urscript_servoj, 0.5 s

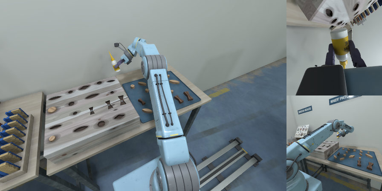R joints 17 58 4 46 16 114 61, 726 -21 192, 2 86 -51, -88 26 39, 32. Torso joints 399. Base. Camera 13 147 629, 63 -32 -71, -45 -89 0
servoj([0.2997, 1.0123, 0.0747, 0.8093, 0.2720, 1.9892, 1.0652])
rq_move(143)
set_torso([0.399])
set_base([0.000, 0.000, 0.0000])

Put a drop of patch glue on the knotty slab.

servoj([0.3731, 1.1568, 0.1732, 0.7908, 0.7581, 1.4663, 0.8820])
rq_move(255)
set_base([0.000, 0.000, 0.0001])
